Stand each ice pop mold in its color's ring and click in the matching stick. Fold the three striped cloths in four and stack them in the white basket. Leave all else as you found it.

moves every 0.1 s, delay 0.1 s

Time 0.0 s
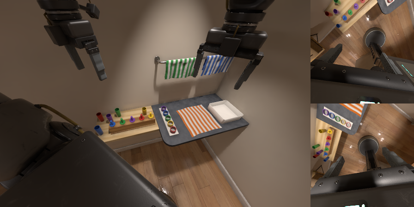C544 R545543320500600500582500443110e562483259 L450539325500600500582500443110e396476286 E535544

hold
R500497500 L500497500
R500490500e499491500 L500490500e500491499
R500482499e500482500 L500481500e500482500
R500475499e500476500 L500475499e500476500
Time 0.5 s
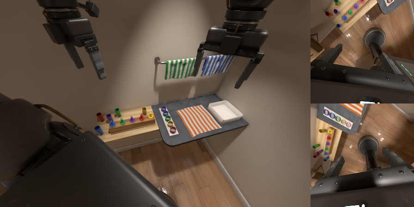C544 R545543320500600500582500443110e561483258 L450538325500600500582500443110e397477285 E535544

R500475499e498476500 L500475499e501476499
R500478500e501477500 L501478499e499477500
R500486500e504483501 L500486500e498484503
hold
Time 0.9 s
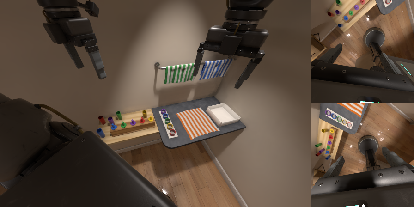C544 R545543320500600500582500443110e561483259 L450538325500600500582500443110e397476285 E535544

hold
hold
hold
hold
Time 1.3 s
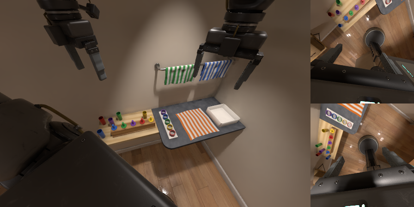C544 R545543320500600500582500443110e562482258 L450539325500600500582500443110e396476286 E535544

hold
L501500500
L501502504501501499500
L502505508501502499500
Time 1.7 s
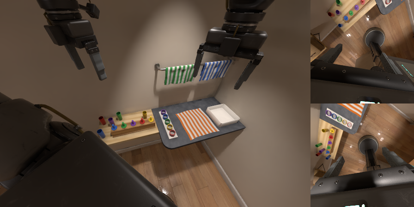C544 R545543320500600500582500443110e562482259 L450539326500600500582500443110e396476286 E535544

L502508512502504498500e494507514
L503511516502505497500e491511520
L504514521503506495500e488515525
L506517525504507494500e487518528
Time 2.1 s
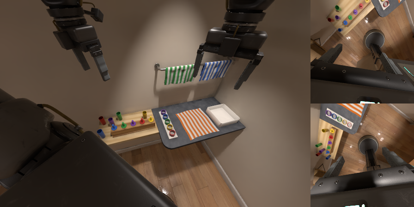C544 R545543320500600500582500443110e562482259 L451542331504600502579499438110e394478291 E535544

L508520528505508493500e486523531
L510523530506508492500e485528534
L512525532507507491500e484533535
L514527533508507490500e484538537
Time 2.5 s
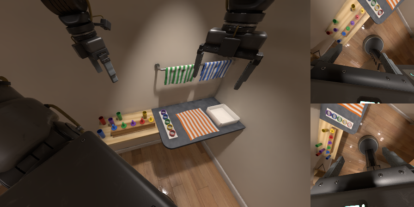C544 R545543320500600500582500443110e562483259 L454551342514599508571496430110e389487303 E535544

L515530534508507489500e484544537
L516532535509506487500e483551536
L517533535509504486500e483557534
L517535535510502485500e485563531
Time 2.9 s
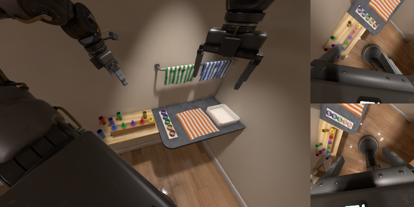C544 R545543320500600500582500443110e562483259 L460563356531594516564493423110e383504318 E535544

L516535534510499485500e486567526
L514537533510497485500e487572521
L511537531510494486500e488575515
L507538529510492486500
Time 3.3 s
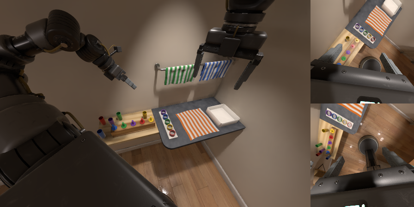C544 R545543320500600500582500443110e562483259 L466578369548583528563489423110e378529329 E535544

L502539526510489487500
L496539523509486488500e495577492
L491540520508484490500
L485542517507482492500
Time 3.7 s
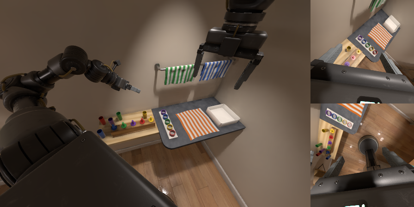C544 R545543320500600500582500443110e562483258 L467593380555570545572487432110e375560330 E535544

L480543513506481494500e501571472
L474544508504480496500
L470544503503479498500
L467544498502478499500
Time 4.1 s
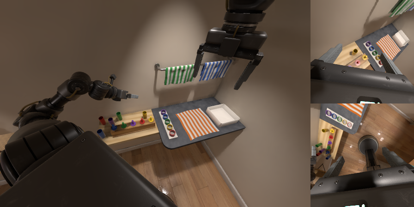C544 R545543320500600500582500443110e562483259 L458610385547562563586484452110e375588319 E535544

L465542493501478501500
L463541488499479502500e509543457
L463539484498480504500
L465536481498482504500
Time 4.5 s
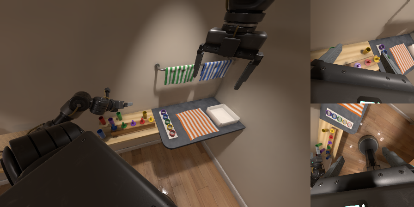C544 R545543320500600500582500443110e562483259 L444627382526562574597485478110e377607303 E535544

L468533479498483505500
L470529478497485505500e511523465
L474524479497487505500
L478520481497489504500
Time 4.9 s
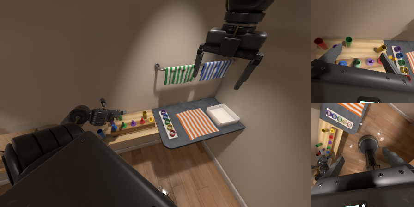C544 R545543320500600500582500443110e562483259 L431640374506566575600491500110e381618287 E535544

L483516484497491503500
L487511488498493502500
L492508492499496502500
L496504496
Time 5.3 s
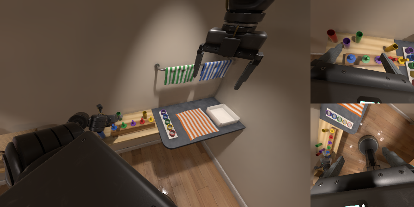C544 R545543320500600500582500443110e562483259 L425645368495568573599495512110e383622279 E535544

hold
hold
L500500501499500500495
L496503504497500500500e476474522
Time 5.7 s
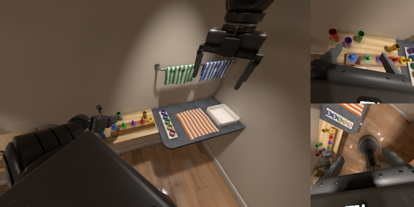C544 R545543320500600500582500443110e562483259 L424646367494569573599496512110e385624276 E535544

L492506508494501500489e465458533
L487510513490502500500e466450541
L483512517487503500492e473449544
L481513518485503500500e480451542
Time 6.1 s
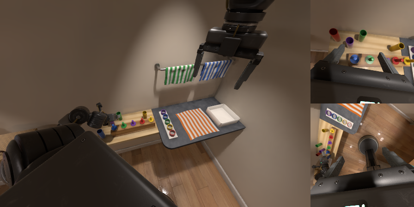C544 R545543320500600500582500443110e562483259 L421649371495575566599497511090e374610287 E535544

R501500500 L482513518485502500491e485455539
L482512517485502500500e493464534
L482511517486502499492e499473530
L482512517486503499500
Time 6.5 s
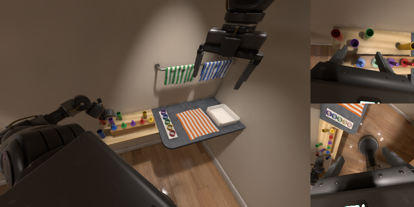C544 R545543320500600500582500443110e562483259 L413654378496587549600499508073e368594302 E535544

L483514517486503500494e504477530
L486520515490502500500e506485524
L490525514494501500500
L495526509
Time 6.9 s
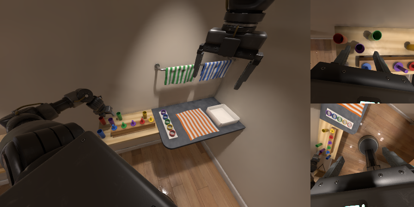C544 R545543320500600500582500443110e562482259 L407661385498594535600500505066e370585313 E535544

L498520506
L500511502
L500503501501500500503
hold
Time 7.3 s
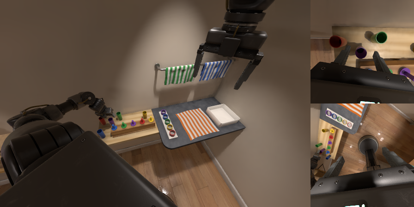C544 R545543320500600500582500443110e562483259 L406668387499594534600500505066e372589315 E535544

hold
L500500499500500500495
hold
hold
hold
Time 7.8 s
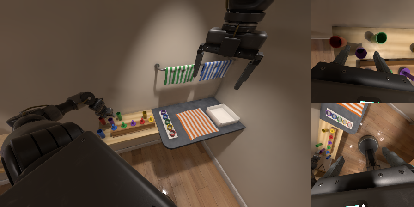C544 R545543320500600500582500443110e562483259 L406668387499594534600500505064e372589315 E535544

L501505500
L501512500
L501519500
L500522500500500501497
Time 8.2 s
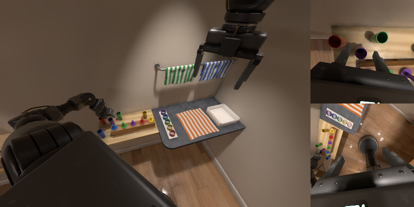C544 R545543320500600500582500443110e562483259 L406670387499594534600500505064e373590315 E535544

L500525499500500501507
L501525499
L501520499
L500513499
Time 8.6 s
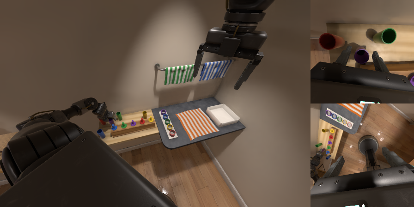C544 R545543320500600500582500443110e562483259 L406680387498594534600500505061e376596313 E535544

L500506500
hold
L501500500500500500503
hold
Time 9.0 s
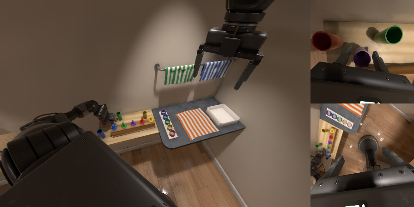C544 R545543320500600500582500443110e562483259 L406684387498594534600501505061e377599313 E535544

L500500500500500500496
hold
hold
L500499499500500500496
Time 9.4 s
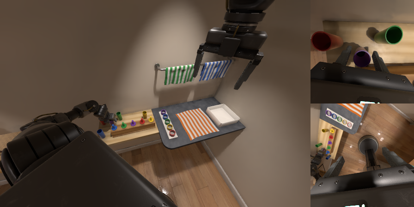C544 R545543320500600500582500443110e562483259 L406684387498594534600501505060e377599313 E535544

hold
L500500500500500500496
hold
L501500500500500500496
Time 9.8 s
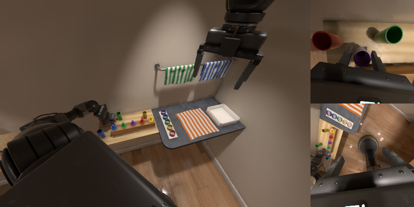C544 R545543320500600500582500443110e562483259 L406684387498594534600501505052e377599313 E535544

hold
L500499500500500500496
L500500500
L500500500500500500496
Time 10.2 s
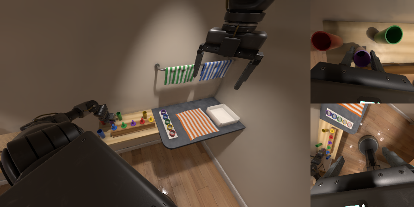C544 R545543320500600500582500443110e562483259 L406684387498594534600501505044e377599313 E535544

hold
L500499499500500500496
hold
L500499500500500500496
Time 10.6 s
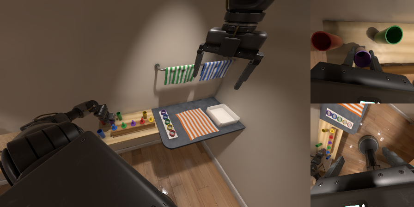C544 R545543320500600500582500443110e562483259 L406684387498594534600500505037e377599313 E535544

hold
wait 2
L500490500
L500478500
L500465500
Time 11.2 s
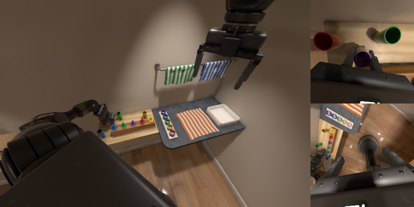C544 R545543320500600500582500443110e562483259 L406681387498594534600500505037e376598313 E535544

L501458499
L503455500
L507457501500501500500
L515467504500502500500
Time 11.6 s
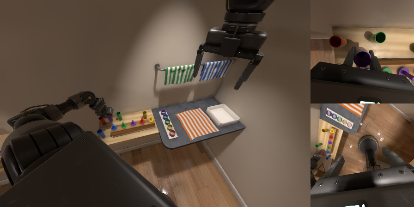C544 R545543320500600500582500443110e562483259 L407665387498594534600500505037e372589315 E535544

L524476507500503500500
L535487510499505500500e513489527
L542494512499506500500e519493531
L546498513500506500500e523501530
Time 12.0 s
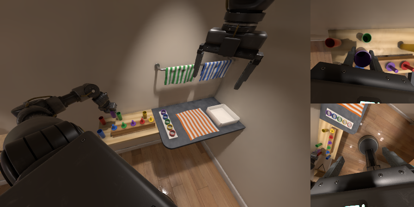C544 R545543320500600500582500443110e562483259 L418657390499594534600501500037e375583323 E535544

R501500500 L547499513500506499500e526508527
L548499512500506499500e529511526
L548499512500506499500e531507527
L548499512500506500500e531505526
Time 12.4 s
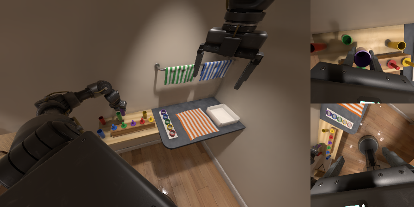C544 R545543320500600500582500443110e562483259 L436656395503594534600500492037e385585334 E535544

L547499513500506500500e533503526
L548500513500506500500e534501525
L547500513500506500500e534497525
L548499512501506500500e535495524
